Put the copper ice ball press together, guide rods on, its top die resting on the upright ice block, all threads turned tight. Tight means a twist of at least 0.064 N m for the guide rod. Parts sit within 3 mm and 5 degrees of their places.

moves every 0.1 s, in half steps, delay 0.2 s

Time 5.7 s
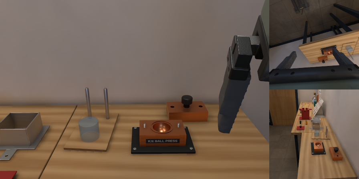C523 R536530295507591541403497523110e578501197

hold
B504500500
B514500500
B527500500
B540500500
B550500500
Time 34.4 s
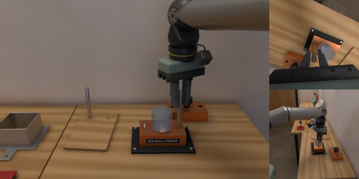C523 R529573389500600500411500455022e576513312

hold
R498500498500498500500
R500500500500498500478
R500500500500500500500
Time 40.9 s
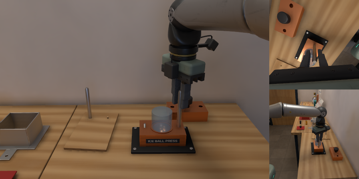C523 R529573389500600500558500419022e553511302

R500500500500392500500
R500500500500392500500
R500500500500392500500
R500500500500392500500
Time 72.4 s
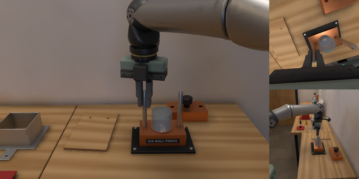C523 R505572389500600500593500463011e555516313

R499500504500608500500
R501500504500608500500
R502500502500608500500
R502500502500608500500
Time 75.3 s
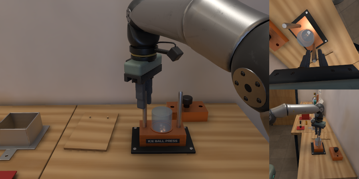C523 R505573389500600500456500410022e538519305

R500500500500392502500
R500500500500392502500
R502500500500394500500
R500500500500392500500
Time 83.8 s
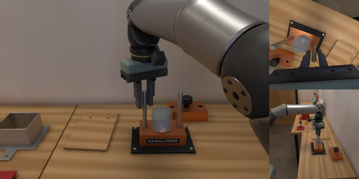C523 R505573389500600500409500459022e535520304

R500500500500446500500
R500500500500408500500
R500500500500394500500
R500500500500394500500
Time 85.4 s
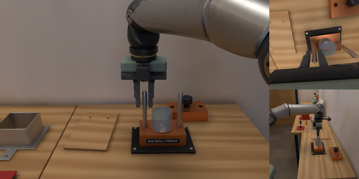C523 R505573389500600500600500503022e546517309

R500500500500392500500
R502500500500392500500
R500500500500392500500
R498500500500392500500e508500503
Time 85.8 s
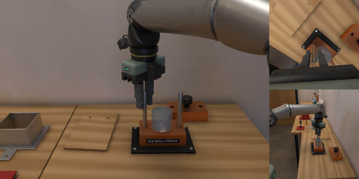C523 R505573389500600500566501575022e550516311

R500502500500392500500
R500500500500392500500
R502500500500392500500
R500500500500392500500
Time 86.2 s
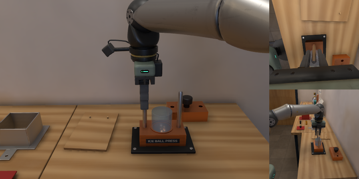C523 R505573389500600500489500599022e552516312

R500500500500392500500
R500500500500392502500
R500500500500394502500
R500500500502392500500
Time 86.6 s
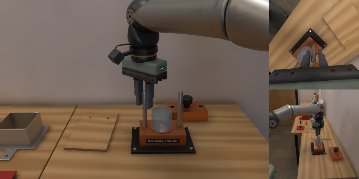C523 R505573389500600500419500559022e555517314

R500500500502392500500
R500500500500402500500
R500500500498430500500
R500500500500456500500
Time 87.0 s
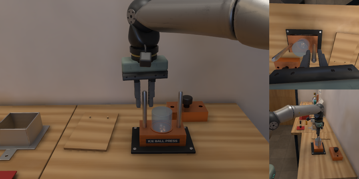C523 R505573389500600500402500482022e559517316

R498500500500466500500
R500502500500468500500e523510520
R500504500500468500500e549524544
R502500500500468500500e558536558
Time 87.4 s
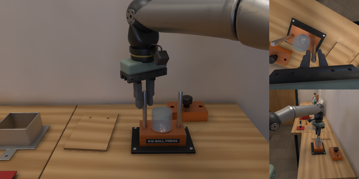C523 R505573389500600500414500449022e560518318

R500496500500478500500e543528543
R500496500500492502500
hold
R498502500500500500478
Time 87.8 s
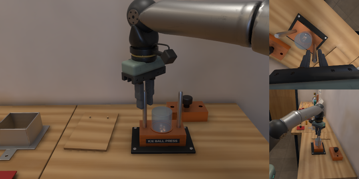C523 R505573389500600500426500433022e570523327

hold
R500500500
hold
hold
R500500500500532500500
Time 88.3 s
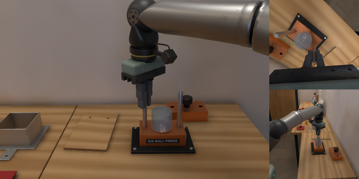C523 R505573389500600500426500433011e571524327

R500500500500578500500
R500500500500602500500
R500500500500606500500
R498500500500608500500
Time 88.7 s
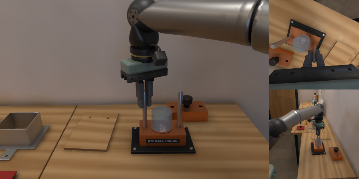C523 R505573389500600500406500466011e570523326

R498500500500608500500
R498500500500608500500
R498500500500606500500
R498500500500608500500
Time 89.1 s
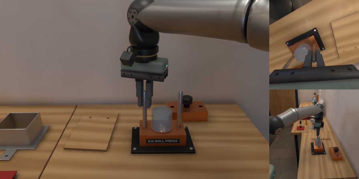C523 R506573389500600500411500546011e566520322

R498500500500608500500
R498500502500608500500
R498500502500608500500
R496500501500608500500
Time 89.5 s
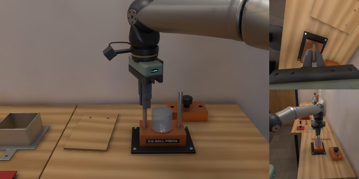C523 R506573389500600500473500596011e563518319

R498500502500608500500
R498500502500606500500
R498500502500606500500
R497500504500608500500
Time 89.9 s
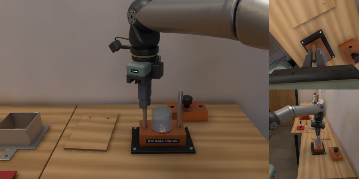C523 R506573389500600500553500585011e559517317

R497500504500608500500
R497500504500608500500
R497500504500608500500
R497500504500608500500
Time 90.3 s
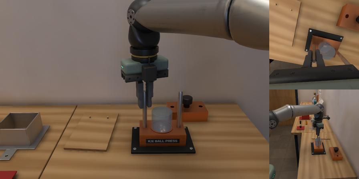C523 R505573389500600500598500519011e556516314

R499500504500608500500
R499500504500608500500
R499500504500608500500
R499500504500608500500e492502497
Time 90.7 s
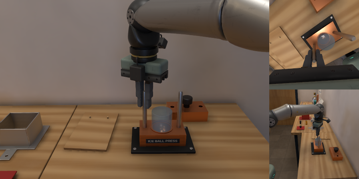C523 R505573389500600500581500441011e553516312

R500500502500608500500
R500500502500608500500
R500500502500608500500
R500500502500608500500
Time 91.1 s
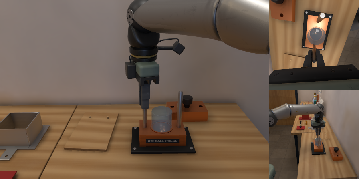C523 R505573389500600500511500401011e551516311

R500500502500606500500
R500500500500584500500
R500500500500552500500
R500500500500534500500
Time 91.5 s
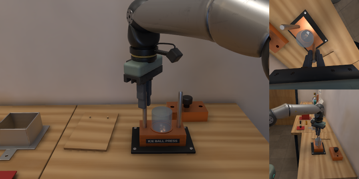C523 R505573389500600500437500422011e547516309

R500500500500530500500
R500502500500528500500e481504492
R500502500500528500500e455510481
R500504500498530500500e435518476
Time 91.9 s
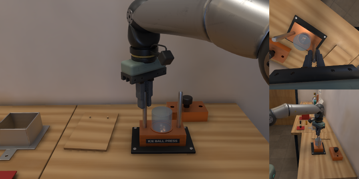C523 R505573389500600500418500443011e546516309

R500502500500524500500e441518479
R500500500
hold
R500500500500500500500
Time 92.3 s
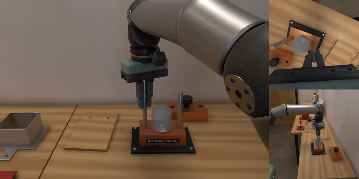C523 R505573389500600500409500459011e535519304

hold
R500500500500500500511
hold
hold
hold
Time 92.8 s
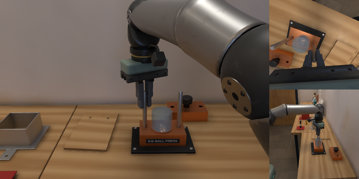C523 R505573389500600500409500460022e534520304

R500500500500478500500
R500500500500436500500
R500500500500404500500
R500500500500394500500
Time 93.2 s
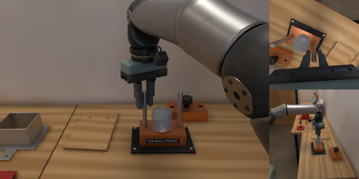C523 R505573389500600500415500447022e535520304

R500500500500392500500
R500500500500392500500
R500500500500392500500
R500500500500392500500
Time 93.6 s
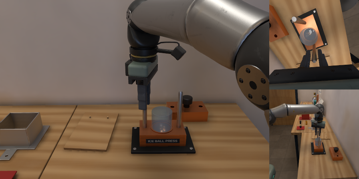C523 R505573389500600500479500402022e539518306

R500500500500394500500
R500500500500394500500
R500500500500392500500e509498506
R500500500500392500500
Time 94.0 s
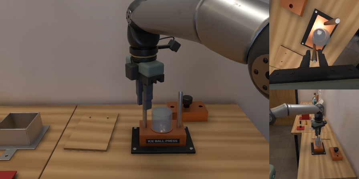C523 R505573389500600500557500418022e543517307

R500500500500392500500
R502500500498392500500
R500500500498392500500
R500500500500392500500
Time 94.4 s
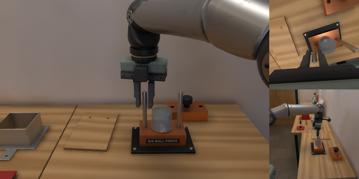C523 R505573389500600500599500487022e546517308

R500498500500392500500
R500500500500392500500
R500502500500392500500
R500500500500392500500
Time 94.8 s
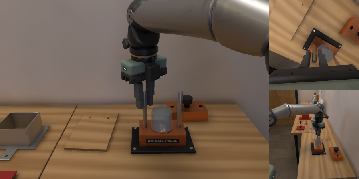C523 R505573389500600500577500564022e549517310

R498500500500392500500
R500500500500394500500
R500500500500392500500
R500500500500392500500
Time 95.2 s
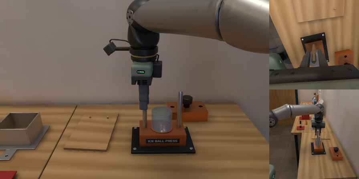C523 R505573389500600500505500600022e552516312

R500500500500392500500e507500505
R500500500500392500500
R500500500500392500500
R502500500500394500500
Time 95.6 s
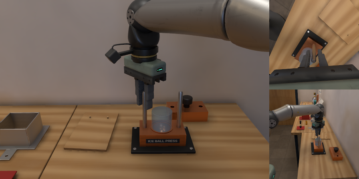C523 R505573389500600500430500572022e555517314

R500500500500392500500
R500500500500392500500
R500500500500406500500
R500500500500436500500
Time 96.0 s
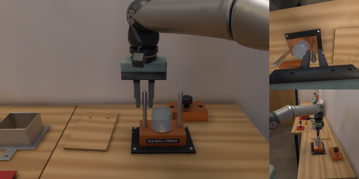C523 R505573389500600500400500497022e558517316

R500502500500460500500
R500502500498468500500
R498502500498468500500e529512528
R498502500500466500500e556526549
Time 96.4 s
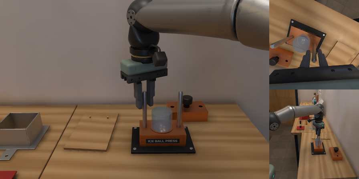C523 R505573389500600500412500453022e560518317

R502500502500468502500e561536556
R500496500500480502500e538526538
hold
hold
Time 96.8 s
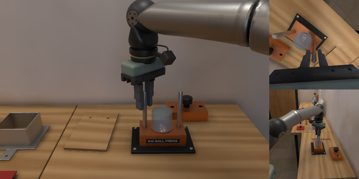C523 R505574390500600500425500434022e569523326

R500502500500500500478
R500500500
hold
hold
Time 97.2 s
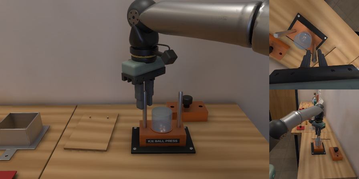C523 R505573389500600500426500433011e571524327

R500500500500506500500
R500500500500542500500
R500500500500584500500
R500500500500604500500
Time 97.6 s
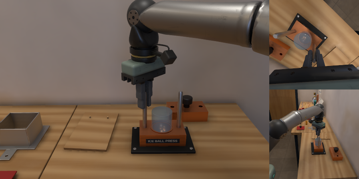C523 R505573389500600500422500437011e570524327

R500500500500608500500
R498500500500608500500
R498500500500606500500
R498500500500606500500
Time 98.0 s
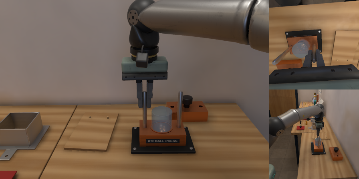C523 R505573389500600500401500511011e568521324

R498500500500608500500
R498500500500608500500
R498500500500608500500
R498500502500608500500
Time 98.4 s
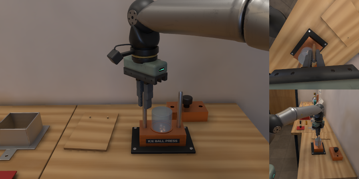C523 R506573389500600500440500580011e564519320

R498500502500608500500
R496500501500608500500
R496500501500608500500
R498500502500608500500
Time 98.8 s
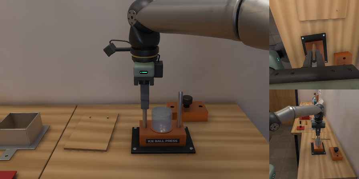C523 R506573389500600500518500598011e561518318

R497500504500608500500
R497500504500606500500
R497500504500606500500
R497500504500608500500e492500497
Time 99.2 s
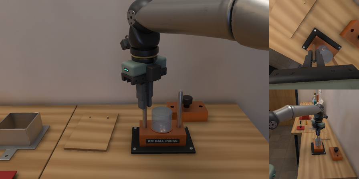C523 R506573389500600500585500553011e557517315

R497500504500608500500
R499500504500608500500
R499500504500608500500
R499500504500608500500
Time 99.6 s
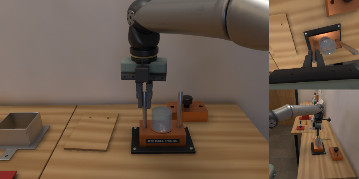C523 R505573389500600500597500475011e555516314

R499500504500608500500
R499500504500608500500
R500500502500608500500
R500500502500608500500
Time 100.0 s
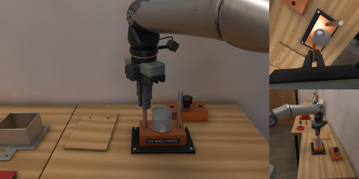C523 R505573389500600500547500412011e552516312

R500500502500608500500
R502500502500608500500
R500500502500606500500
R500500502500580500500
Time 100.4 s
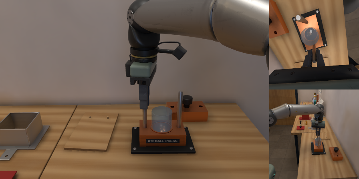C523 R505573389500600500468500405012e549516310

R500500502500550500500
R500500500500534500500
R500500500498530500500
R500502500498530500500e477506492
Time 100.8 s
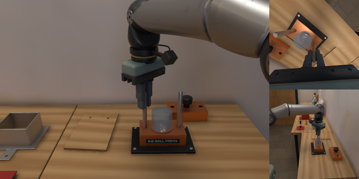C523 R505573390499600500425500434012e547516309

R500502500498532500500e451512479
R500502500500530500500e434520473
R500500500500522500500e445518478
hold
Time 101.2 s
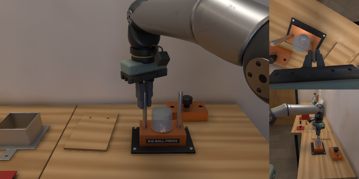C523 R505573390499600500412499453011e541518307

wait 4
R500500498
hold
hold
R500502498500502500521
hold
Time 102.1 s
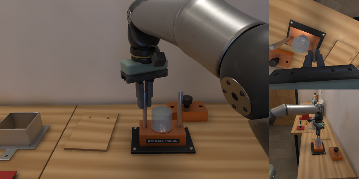C523 R505573390500600500409500459011e534520304

hold
R500498500
R500498500500490500500
R500500500500448500500
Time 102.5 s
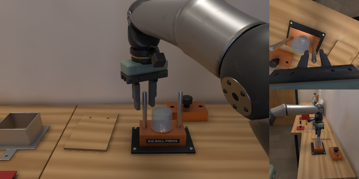C523 R505574389500600500408500460032e534520303

R500500500500410500500
R500500500500394500500
R500500500500392500500
R500500500500392500500
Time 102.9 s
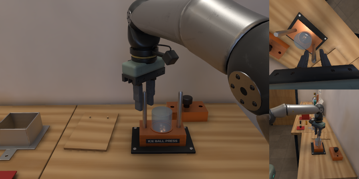C523 R505573389500600500436500423032e536519304

R500500500500392500500
R500500500500390500500
R500500500500392500500
R500500500500392500500
